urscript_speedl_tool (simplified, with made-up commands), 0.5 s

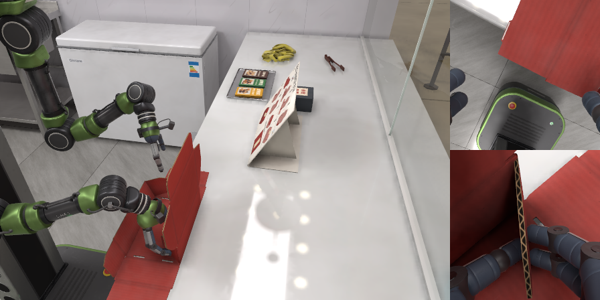R -175 839 654, 38 84 -39, -73 1 -68, 0, tips 0 -6 141, 12 9 145, -12 9 143. L -244 774 1005, 16 99 0, 17 -3 -99, 106, tips 0 62 145, 12 -61 147, -12 -60 146. Base. Camera 1661, -1 60 80, 100 1 0

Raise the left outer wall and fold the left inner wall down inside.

right: speedl(in_tool([0.000, 0.000, -0.001, 0.00, 0.00, 0.00]), a=5)
right: rq_move(255)
right: set_thumb([0.000, 0.000, 0.000])
right: set_index([0.000, 0.000, 0.000])
right: set_middle([0.000, 0.000, 0.000])
left: speedl(in_tool([-0.034, -0.074, 0.056, -0.82, 0.37, -0.15]), a=5)
left: rq_move(123)
left: set_thumb([0.000, -0.025, 0.000])
left: set_index([0.000, 0.023, 0.000])
left: set_middle([0.000, 0.024, 0.000])
set_base([0.000, 0.000, 0.000])
